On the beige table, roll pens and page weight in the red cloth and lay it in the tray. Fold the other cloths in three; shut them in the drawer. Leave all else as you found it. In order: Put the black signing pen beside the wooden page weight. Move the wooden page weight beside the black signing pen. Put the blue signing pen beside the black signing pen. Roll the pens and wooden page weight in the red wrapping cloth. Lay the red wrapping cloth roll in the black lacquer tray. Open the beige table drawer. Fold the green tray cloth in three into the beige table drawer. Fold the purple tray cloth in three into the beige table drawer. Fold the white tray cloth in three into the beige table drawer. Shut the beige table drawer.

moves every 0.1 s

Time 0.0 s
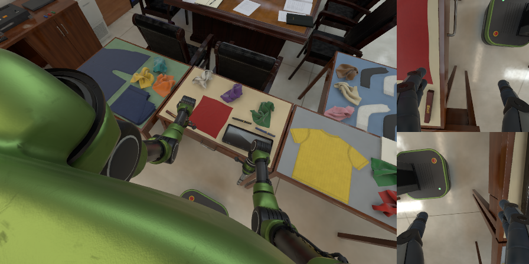C564 R566740303500600500548500588126t500425646i512574647m488574647e559654239 L477736367500600500452500412126t500575645i512426647m488426647e466649304 E528563

R500499499 L500499499
B502501500
B508504500
B516509500
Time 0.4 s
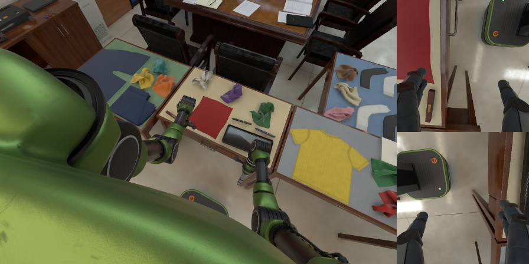C563 R566739304500600500548500588126t500425646i512574647m488574647e559654240 L477736368500600500452500412126t500575645i512426647m488426647e466649305 E528563

B523513500
B530517500
B537520500
B543524500
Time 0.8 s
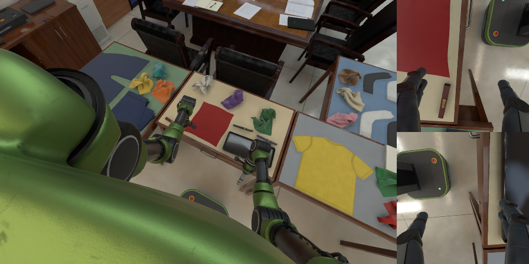C564 R567740303500600500548500588126t500425646i512574647m488574647e559653237 L478736367500600500452500412126t500575645i512426647m488426647e466649302 E528563

B548526500
B551528499
B554529499
B555531500
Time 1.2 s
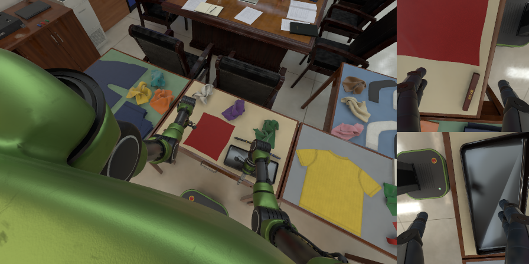C564 R567740303500600500548500588126t500425646i512574647m488574647e559653236 L477736367500600500452500412126t500575645i512426647m488426647e466649301 E528563

B556531500
B556531500
B554530500
B551528500
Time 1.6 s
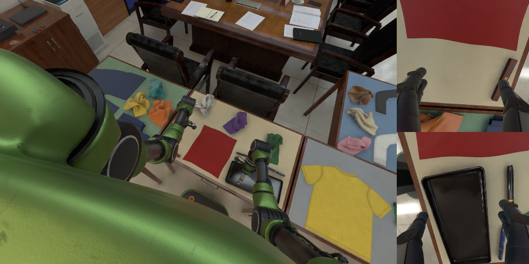C564 R566740302500600500548500588126t500425646i512574647m488574647e559653235 L477737366500600500452500412126t500575645i512426647m488426647e466649300 E528563

B547526500
B543523500
B537520500
B530517500
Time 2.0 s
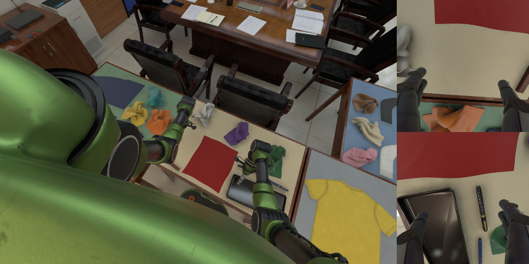C564 R566740302500600500548500588126t500425646i512574647m488574647e558654235 L477737366500600500452500412126t500575645i512426647m488426647e466649300 E528563

B523513500
B516509500
B508504500
hold
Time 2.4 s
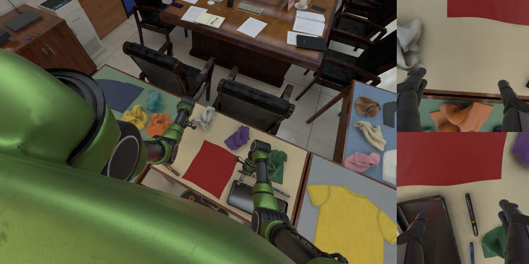C564 R566740301500600499548500588126t500425646i512574647m488574647e559654237 L477737365500600499452500412126t500575645i512426647m488426647e466650302 E528563

hold
hold
hold
hold
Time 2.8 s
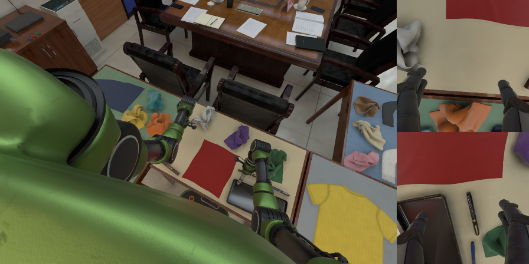C564 R566740303500600500548500588126t500425646i512574647m488574647e558654239 L477736367500600500452500412126t500575645i512426647m488426647e466649305 E528563

E497501
E479504
E449509
R500499497 E419515
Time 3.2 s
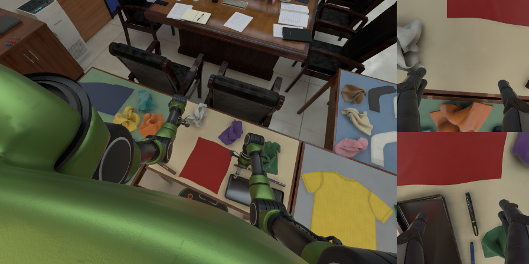C565 R558739310500600500537500593126t500425646i512574647m488574647e558653246 L462736363500600500463500407126t500575645i512426647m488426647e458649299 E522565

E404518
E411517
E438511
hold
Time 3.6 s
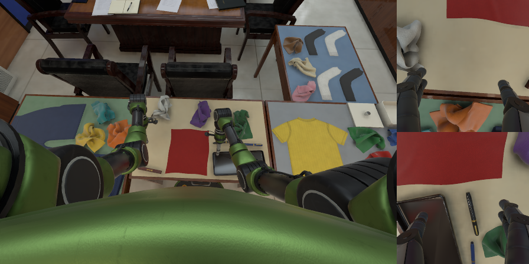C569 R528738327500600500503500600126t500425646i512574647m488574647e550652266 L420735343500600500497500400126t500575645i512426647m488426647e438648282 E502568

hold
hold
hold
hold
hold
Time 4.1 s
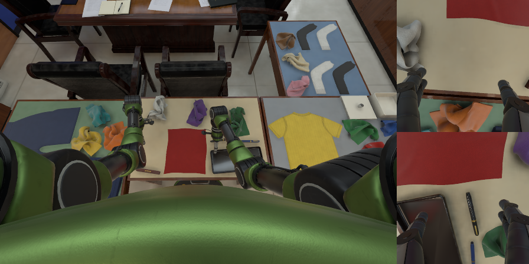C569 R526738327500600500500500600126t500425646i512574647m488574647e549652267 L417735341500600500500500400126t500575645i512426647m488426647e436648281 E500569

R503501501500499500500t500502500i500498500m500498500 L502502485501501500500t500497500i500503500m500503500
R506502502500498500500t500511500i500489500m500489500 L504504472503502500500t500489500i500511500m500511500
R509502503500498500500t500512500i500488500m500488500 L505506461504503500500t500488500i500512500m500512500
R510502502500497500500t500511499i500489499m500489499 L506506458504503500500t500489500i500511500m500511500
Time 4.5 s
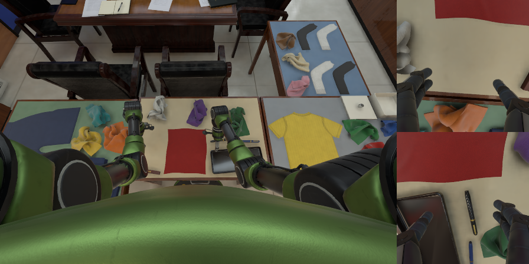C569 R528739328500600500498500600109t500436646i512562647m488562647e549652268 L418737333500600503498503400109t500564646i512438647m488438647e438651272 E500569

R510502503t500510499i500490499m500490499 L506507457504503501500t500489500i500511500m500511500
R510502504500497500500t500511500i500489500m500489500 L506507457504503501500t500489500i500511500m500511500
R509502505500497500500t500512500i500488500m500488500 L505506458502503501500t500489500i500511500m500511500
R509503504500497500500t500512500i500488500m500488500 L505505459500503500500t500489500i500511500m500511500
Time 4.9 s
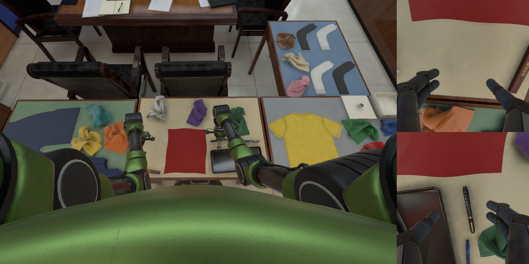C569 R530740330500600499495501600082t500450645i512549647m488549647e549652270 L419739320500600506494506400083t500551646i512450647m488450647e442654256 E500569

R510503503500497500500t500512500i500488500m500488500 L505504459499503500500t500489500i500511500m500511500
R510503503501497500500t500512500i500488500m500488500 L505503459498503500500t500489500i500511500m500511500
R510502503501497500500t500512500i500488500m500488500 L505503459498504500500t500489500i500512500m500512500
R510502503t500512500i500488500m500488500 L504503459498504500500t500499500i500501500m500501500
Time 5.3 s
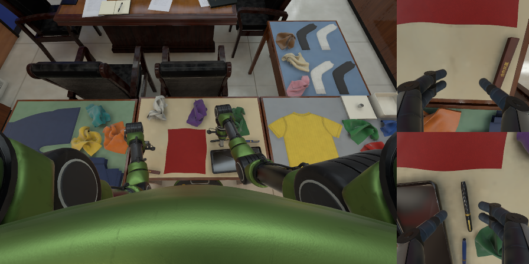C569 R534741331500600500491500600053t500464646i512535647m488535647e550651271 L421740306500600504490504401057t500538646i512464647m488464647e446655245 E500569

R510502504500497500500i500492500m500492500 L505503459498504500500t500490498i500508499m500508499
R509502504500497500500t500509498i500493499m500493499 L505503459498503500500t500496500i500504500m500504500
R509502504500497500500t500503500i500497500m500497500 L505503459498503500500t500495500i500505500m500505500
R509503504500497500500t500508498i500494499m500494499 L504503459498503500500t500488497i500510498m500510498
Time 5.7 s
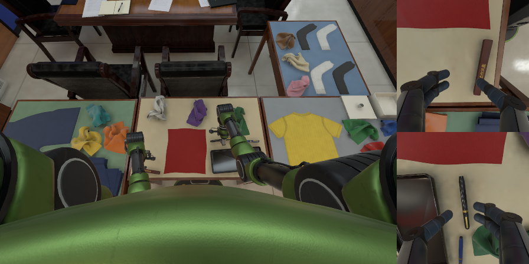C569 R537742333500600500488500599037t500473645i512527646m488527646e550651273 L422741293501600502487502401047t500532645i512468647m488468647e449654234 E500569

R510503503500497500500t500519494i500485496m500485496 L504502459498504501500t500499500i500501500m500501500
R509502503t500503500i500497500m500497500 L504502461498504501500
R507501502t500494502i500503501m500503501 L504502472
R503501501500499500500 L502501485
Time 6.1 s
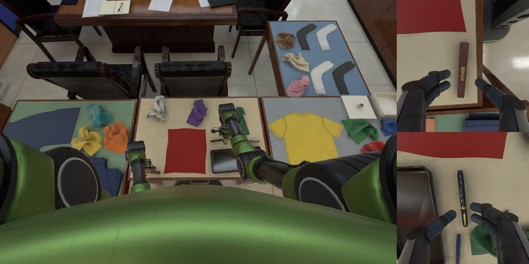C569 R539743334500600500486500599028t500477644i512523646m488523646e550650275 L423742282500600500483500401045t500531645i512469647m488469647e453652225 E500569

R501500500t500494502i500504501m500504501 L501500494
hold
hold
hold
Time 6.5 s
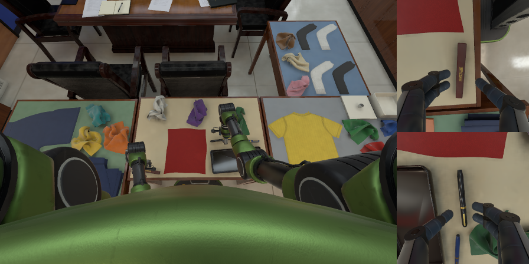C569 R539743334500600500485500599034t500474646i512525646m488525646e550650275 L424742281500600500483500402045t500532645i512469647m488469647e453651224 E500569

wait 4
R501499499 L500500498
hold
hold
L501499499
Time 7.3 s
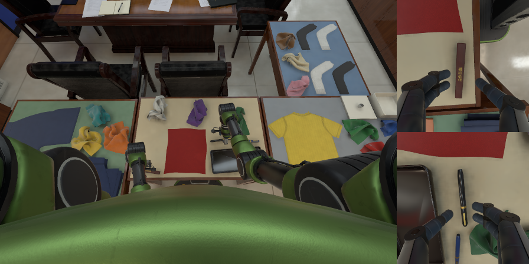C569 R539743334500600500485500599035t500473646i512525646m488525646e550650275 L423742281500600500483500402045t500532645i512469647m488469647e453651224 E500569

hold
hold
R499508498t500504500i500497500m500497500 L499508501t500496500i500504500m500504500
R499516498t500509498i500494499m500494499 L497517503500499500500t500495499
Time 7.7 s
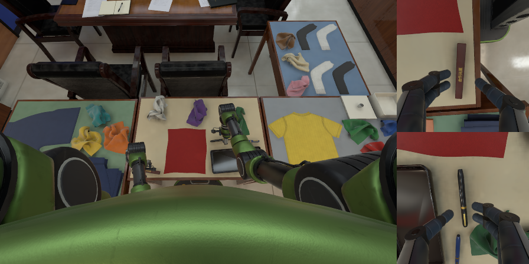C569 R539744334500600500485500599031t500476646i512524646m488524646e550650275 L423743281500600500483500402042t500530645i512471647m488471647e453651224 E500569

R498523498t500503500i500497500m500497500 L496525505500498500500t500484495i500512497m500512497
R498524499t500509497i500493498m500493498 L496526505t500496499i500503499m500503499
R499520498t500498501i500500501m500500501 L498521503t500487496i500511497m500511497
R499514499 L499514501t500506503i500497502m500497502
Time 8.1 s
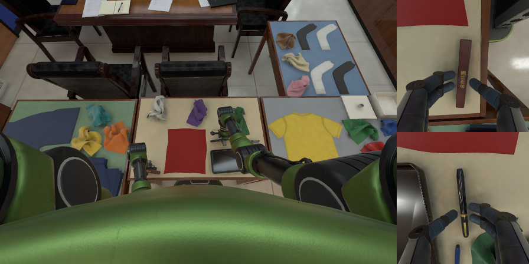C569 R539751334500600499485501599022t500481645i512519646m488519646e549649279 L422751283500600500484500401021t500518642i512480645m488480645e451653229 E500569

R500510498i500503501m500503501 L500510500i500496502m500496502
R500507499 L500508499t500509503
Rt500499500
R500502499
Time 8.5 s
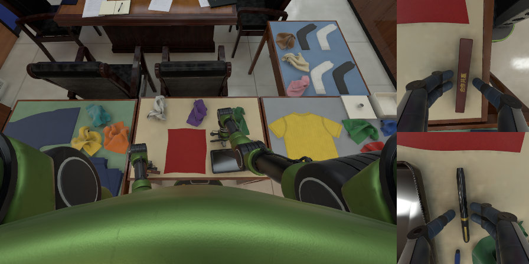C569 R539754334500600500485500599027t500477646i512521647m488521647e549648282 L422754283500600500484500401035t500527646i512475647m488475647e451653231 E500569

hold
hold
hold
Rt500505500i500496500m500496500 Lt500496500i500505500m500505500
Ri500495500m500495500 Lt500495500
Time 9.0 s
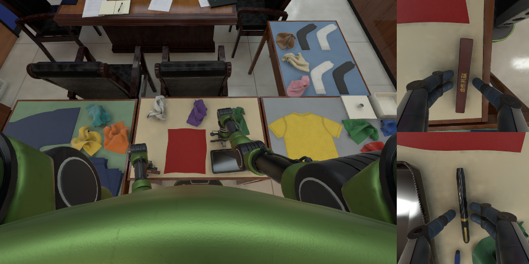C569 R539754334500600500485500599023t500480646i512520647m488520647e549648282 L422754283500600500484500401031t500525646i512477647m488477647e451653231 E500569

Rt500505500i500495500m500495500 Lt500495500i500506500m500506500
Rt500505500i500495500m500495500 Lt500495500i500506500m500506500
Rt500505500i500495500m500495500 Lt500495500i500506500m500506500
Rt500505500i500495500m500495500 Lt500495500i500506500m500506500
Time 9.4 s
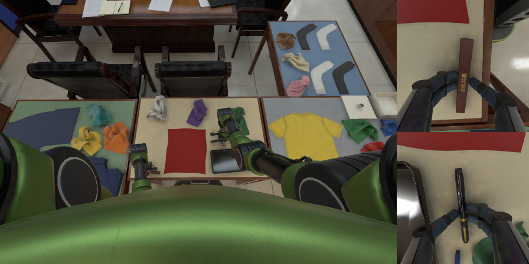C569 R539754334500600500485500599014t500484646i512515647m488515647e549648282 L422754283500600500484500401019t500519646i512483647m488483647e451653231 E500569

Rt500502499i500498499m500498499 Lt500495500i500506500m500506500
Rt500506497i500496498m500496498 Lt500497499i500503499m500502499
Rt500510495i500493497m500493497 Lt500493497i500505497m500505497
Rt500511495i500492497m500492497 Lt500489495i500508496m500508496
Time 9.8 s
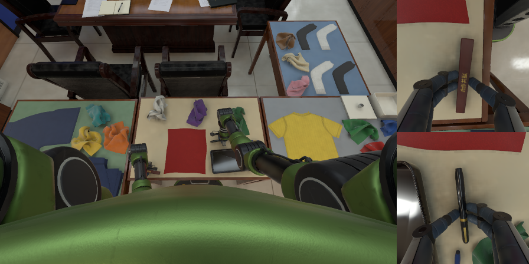C569 R539754334500600500485500599012t500486645i512515647m488515647e549648282 L422754283500600500484500401017t500518646i512484647m488484647e451653231 E500569

Rt500510496i500491497m500491497
Li500509497m500509497
hold
hold
R501497499 L500496499
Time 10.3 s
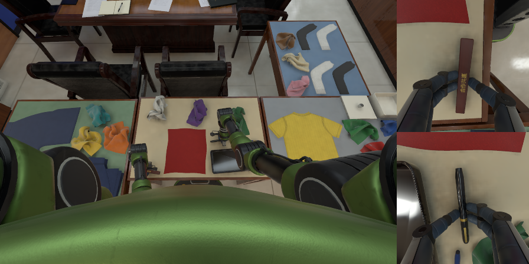C569 R539754334500600500485500599011t500486645i512515647m488515647e549648282 L422754283500600500484500401016t500517645i512484647m488484646e451653231 E500569

R501494499 L501492500
R500490499 L504486501500499500500
R500489499501501500500 L508483503
R499488498 L512482505
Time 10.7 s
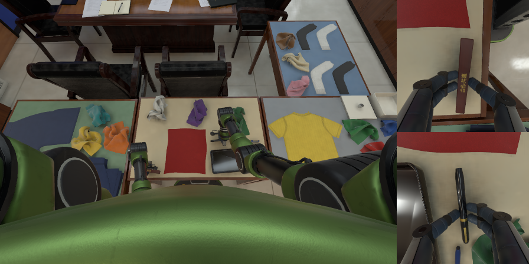C569 R539751334500600500486500599011t500486645i512515647m488515647e549649280 L424750284500600500485500401016t500517645i512484647m488484646e451653229 E500569

R498489497502501500500 L517483508500499500500
R498489495503501500500 L525487511500498500500
R497490495503501500500 L533491514500497500500
R498490494503502500500 L541495517500496499500
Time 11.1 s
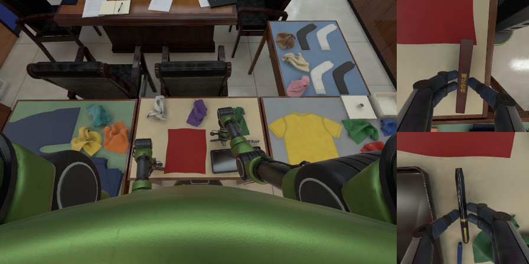C569 R538748333500600503487497599011t500486645i512515647m488515647e550651274 L432746288499600500487500401016t500517645i512484647m488484646e449653228 E500569

R498489495503502500500 L545498519500496499500
R498489495503502500500 L548499520500496499500
R498490496503501500500 L550500520500497499500
R498493496502501500500 L550500520500497499500
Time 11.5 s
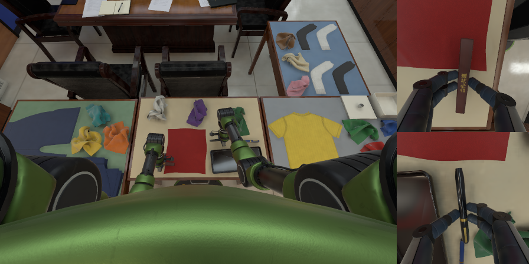C569 R537744331500600506489494599011t500486645i512515647m488515647e551652269 L448745294499600500491500400016t500517645i512484647m488484646e444654233 E500569

L550500521500496499500
L550500521500496499500
L550500521500496499500
L548501521501496499500
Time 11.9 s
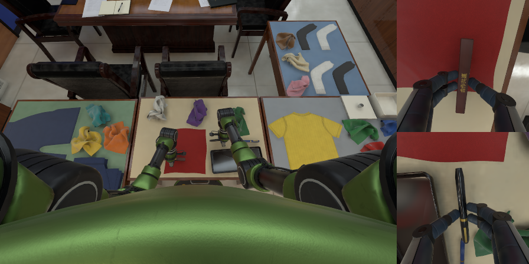C569 R537744331500600507489493599011t500486645i512515647m488515647e551652267 L464746301499600500496500400016t500517645i512484647m488484646e443655242 E500569

L544502519501496499500
L537505516
L530508512500498499500
L524511509500498499500
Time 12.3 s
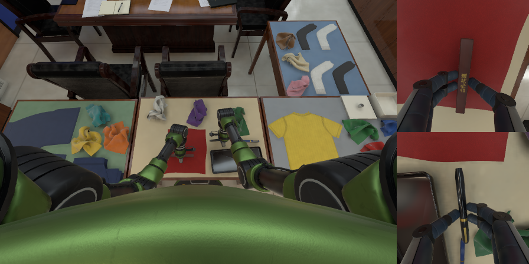C569 R537744331500600507489493599011t500486645i512515647m488515647e551652267 L476748307499600500499500400016t500517645i512484647m488484646e446655251 E500569

L518513507
L512511505
L506509502500499499500
Rt500508497i500491496m500491496 L502508500
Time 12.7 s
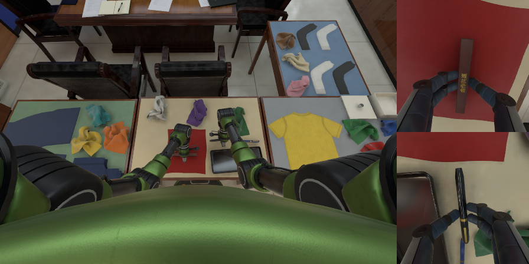C569 R537744331500600507489493599011t500486645i512515647m488515647e551652267 L479751308500600500500500400016t500517645i512484647m488484646e449654256 E500569

L500507499
hold
hold
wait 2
L500500499t500495499i500505499m500505499
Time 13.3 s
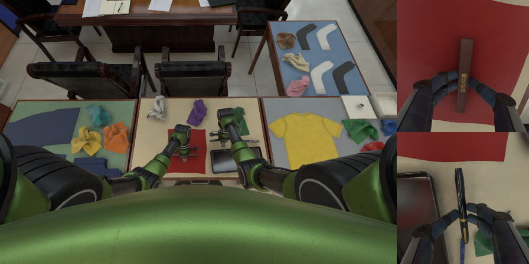C569 R537744331500600507489493599011t500486645i512514646m488514646e551652267 L480753308500600500500500400016t500517645i512484647m488484646e449654257 E500569

Lt500499500i500501500m500501500
Lt500502500i500499500m500499500
Lt500503500i500497500m500497500
Lt500503499i500496499m500496499
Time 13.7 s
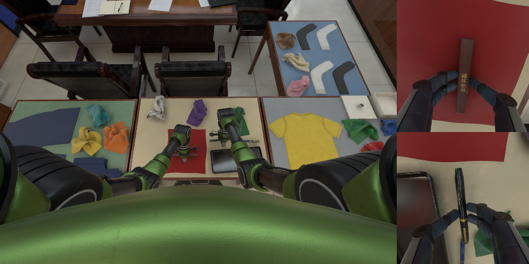C569 R537744331500600507489493599011t500486645i512514646m488514646e551652267 L480753308500600500500500400020t500520645i512482647m488482647e449654257 E500569

Lt500505500i500494500m500494500
Lt500504500i500495500
hold
Lm500498500
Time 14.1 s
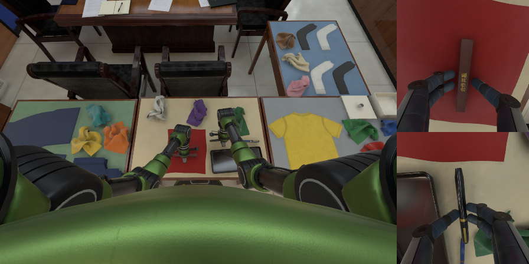C569 R537744331500600507489493599011t500486645i512514646m488514646e551652267 L480753308500600500500500400031t500525645i512476647m488477647e449654257 E500569

hold
L499496500
L499490500
L496484499
L492482497
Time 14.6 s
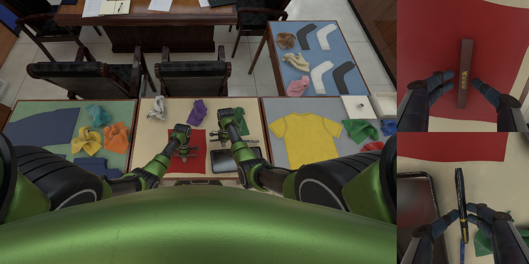C569 R537744331500600507489493599011t500486645i512514646m488514646e551652267 L479751308500600500500500400031t500525645i512476647m488476647e449654256 E500569

R495499495502500500500 L484482494501500500500t500507500i500493500m500493500
R486499488504501500500 L474483491503500500500
R477499481506502500500 L463484488505500500500m500495500
R471498477507502501500 L454486486506500500500
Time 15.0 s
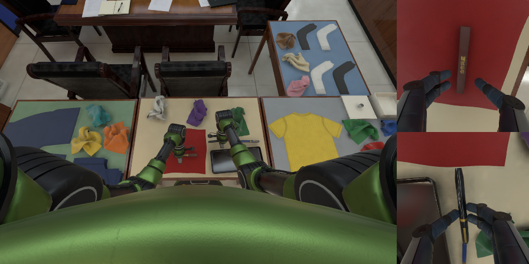C569 R533744328500600510490490599011t500486645i512514646m488514646e551653262 L472745306500600502500502400044t500531645i512470647m488470647e445655247 E500569

R470498476508502501500 L449487484506500501500
R470498476508502501500 L449488482506500501500
R470499476508502501500 L451490481505500501500
R470499476507503501500 L455493479
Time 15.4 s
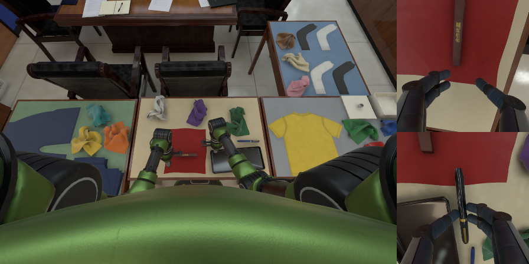C569 R524743321500598519493481598011t500486645i512514646m488514646e553654254 L456741302501600509500509400045t500532645i512469647m488470647e443654234 E500569

R468499477507502501500 L459496477501500501500
R465500480507502501500 L462498476
R462501482507502501500 L463499475499500501500
R460502483507502501500 L464500474
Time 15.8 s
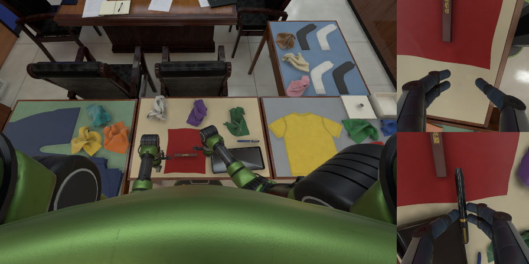C569 R512743315501596527495473596011t500486645i512514646m488514646e554655249 L442740294501600510500510400045t500532645i512469647m488470647e446652226 E500569

R460502483507502502500 L471500478499500501500
R460502483507501502500 L482500485
R460502484506501502500
R459502484506501501500
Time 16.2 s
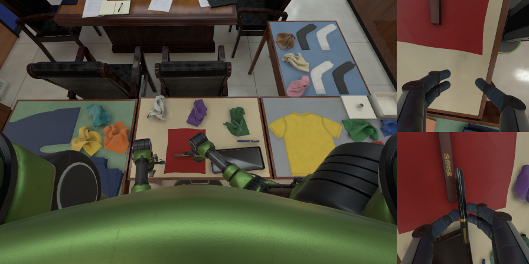C569 R499744310500594534497466594011t500486645i512514646m488514646e554655249 L435740289501600509500509400045t500532645i512469647m488470647e450651223 E500569

R460503485506502501500
R463504485507502501500
R468505487
R474507490
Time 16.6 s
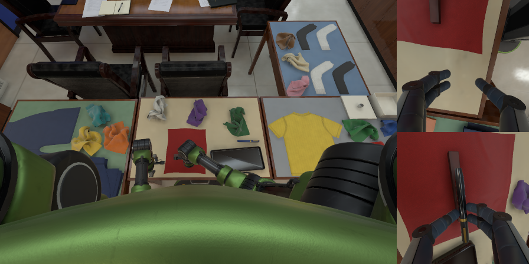C569 R487746305501591541500459591011t500485645i512514646m488514646e550654251 L435740289500600509500509400045t500532645i512469647m488470647e450651223 E500569

R481509493501500501500
R487511495
R491511496
R496511498
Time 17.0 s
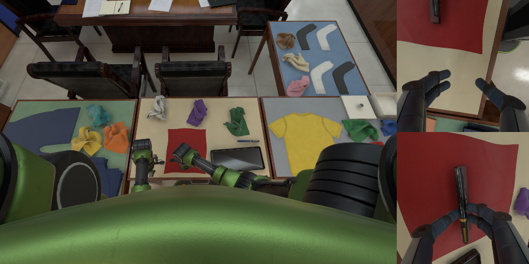C569 R481749304500591542500458591011t500485645i512514646m488514646e546654253 L435740289500600509500509400045t500532645i512469647m488470647e450651223 E500569

R498509499
hold
hold
hold
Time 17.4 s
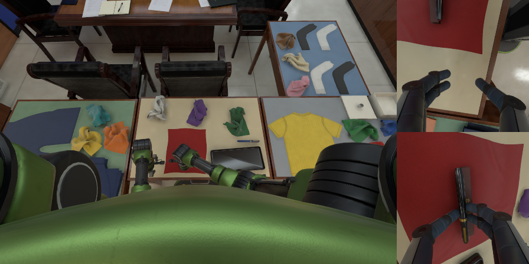C569 R480751304500591542500458591011t500485645i512514646m488514646e545654254 L435740289500600509500509400045t500532645i512469647m488470647e450651223 E500569

hold
hold
Rt500507498i500494498m500494498
Rt500502499i500498499m500498499
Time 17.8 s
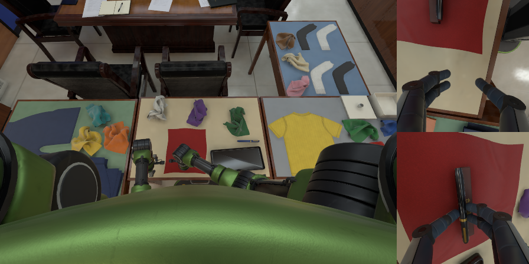C569 R480751304500591542500458591012t500485645i512514646m488514646e545654254 L435740289500600509500509400045t500532645i512469647m488470647e450651223 E500569

Rt500499500i500501500m500501500
Rt500498500i500502500m500502500
Rt500498500i500502500m500502500
Ri500502500m500502500
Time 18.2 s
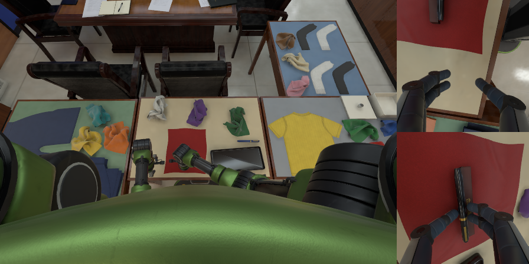C569 R481751304500591542500458591017t500483645i512516646m488516646e545654254 L435740289500600509500509400045t500532645i512469647m488470647e450651223 E500569

Ri500501500m500501500
Rt500499500i500501500m500501500
R500498499m500501500
R501493499t500499500i500501500
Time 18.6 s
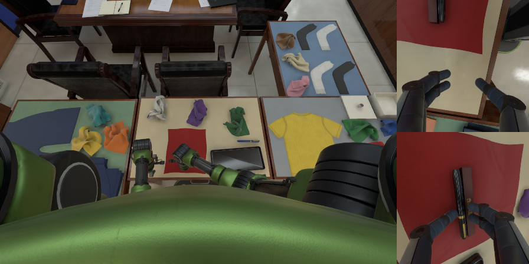C569 R480751304500591542500458591019t500482645i512517646m488517646e545654254 L435740289500600509500509400045t500532645i512469647m488470647e450651223 E500569

R504488498t500499500
R508485498t500499500
R513484500t500498500i500502500m500502500
R521486503498500500500
